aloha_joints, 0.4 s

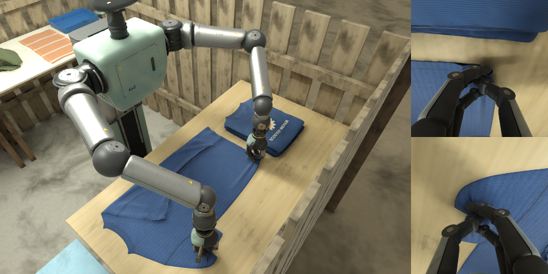R joints 88 22 -120 59 -63 13 -80, 641 -237 24, -1 0 -100, -86 -51 1, 0, tips 0 1 141, 23 -13 139, 0 13 150, -23 -10 139. L joints 92 36 -121 89 -60 2 -36, 545 241 21, 0 0 -100, 100 0 0, 0, tips 0 -4 140, 23 10 140, 0 -12 148, -23 11 139. Torso joints 762. Base. Camera 931 -552 1056, -45 52 -72, 77 64 -2
[1.603, 0.620, -2.109, 1.562, -1.051, 0.026, -0.631, 0.00, 0.000, -0.004, 0.140, 0.023, 0.010, 0.140, 0.000, -0.012, 0.148, -0.023, 0.011, 0.139, 1.541, 0.384, -2.088, 1.037, -1.097, 0.236, -1.390, 0.00, 0.000, 0.001, 0.141, 0.023, -0.013, 0.139, 0.000, 0.013, 0.150, -0.023, -0.010, 0.139, 0.762, 0.000, 0.000, 0.000]

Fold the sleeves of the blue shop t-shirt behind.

[1.617, 0.636, -2.103, 1.595, -1.065, 0.020, -0.616, 0.00, 0.000, -0.023, 0.127, 0.023, 0.011, 0.139, 0.000, 0.013, 0.137, -0.023, 0.012, 0.139, 1.574, 0.453, -2.049, 1.172, -1.134, 0.183, -1.290, 0.00, 0.000, 0.020, 0.127, 0.023, -0.014, 0.139, 0.000, -0.014, 0.137, -0.023, -0.012, 0.138, 0.762, 0.000, 0.000, 0.000]
